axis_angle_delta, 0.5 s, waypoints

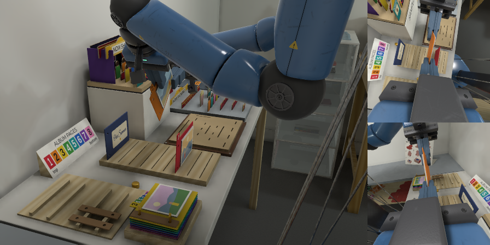R 488 11 214, -28 95 -15, 96 28 3, 4. L 462 96 244, 18 -57 -80, -96 -28 -2, 4. Base. Camera -43 731 509, 51 -75 -42, -82 -57 0

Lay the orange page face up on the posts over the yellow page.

right position: 0.0 0.0 0.0; rotation: -0.01 0.42 -0.91 0.3; gripper: 0.0
left position: -0.1 0.3 0.4; rotation: -0.18 -0.98 -0.02 0.7; gripper: 1.8
base: 0.0 0.0 0.0
